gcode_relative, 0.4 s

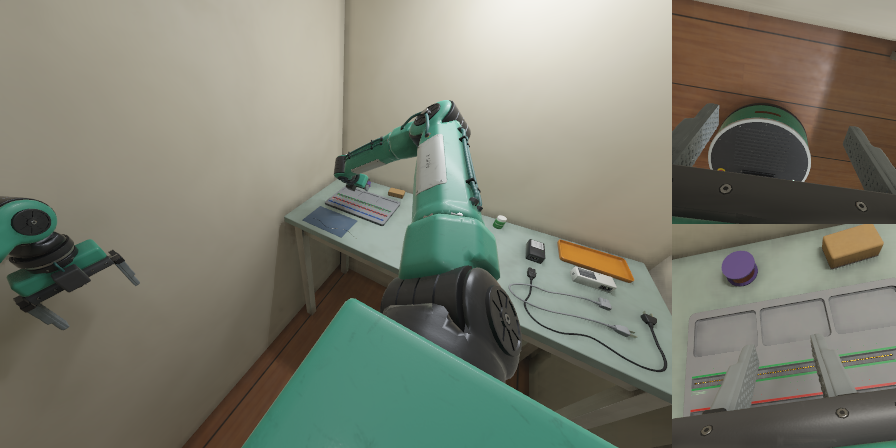R 499 -866 893, 0 -71 -70, -100 0 0, 46. L 657 -22 970, 0 0 -100, 0 -100 0, 110. Camera 103 -74 1385, 43 -65 -63, -83 -56 0

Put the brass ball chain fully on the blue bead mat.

T1 G91 G1 X3.7 Y-2.4 Z-49.1
